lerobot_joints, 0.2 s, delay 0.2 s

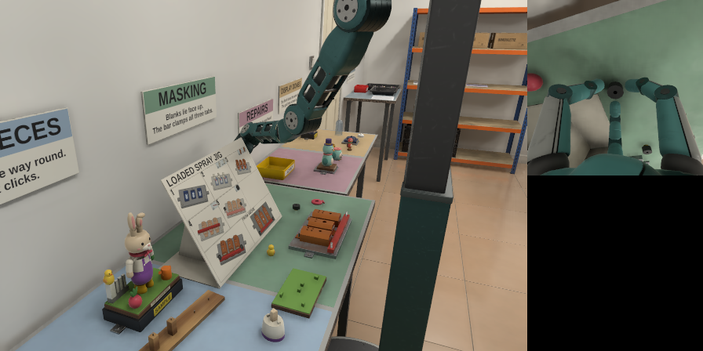R joints 28 26 50 41 -70 92, 504 -147 25, 0 0 -100, -68 -73 0, 37, tips 0 -28 152, 23 13 151, -23 13 151. Torso joints 811. Base. Camera -89 993 601, 36 -86 -36, -92 -39 0
{"j1.pos": 27.9, "j2.pos": 25.7, "j3.pos": 50.2, "j4.pos": 41.4, "j5.pos": -69.7, "j6.pos": 92.3, "grip.pos": 25, "thumb_x.pos": 0.0, "thumb_y.pos": -27.7, "thumb_z.pos": 151.5, "index_x.pos": 22.6, "index_y.pos": 13.0, "index_z.pos": 151.5, "middle_x.pos": -22.7, "middle_y.pos": 13.1, "middle_z.pos": 151.4, "t1.pos": 811.1, "forward.pos": 0.0, "left.pos": 0.0, "turn_left.pos": 0.0}

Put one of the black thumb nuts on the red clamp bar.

{"j1.pos": 27.9, "j2.pos": 26.3, "j3.pos": 47.6, "j4.pos": 42.0, "j5.pos": -68.1, "j6.pos": 90.8, "grip.pos": 25, "thumb_x.pos": 0.0, "thumb_y.pos": -27.8, "thumb_z.pos": 152.5, "index_x.pos": 24.1, "index_y.pos": 13.5, "index_z.pos": 152.9, "middle_x.pos": -24.3, "middle_y.pos": 13.6, "middle_z.pos": 152.9, "t1.pos": 811.1, "forward.pos": 0.0, "left.pos": 0.0, "turn_left.pos": 0.0}
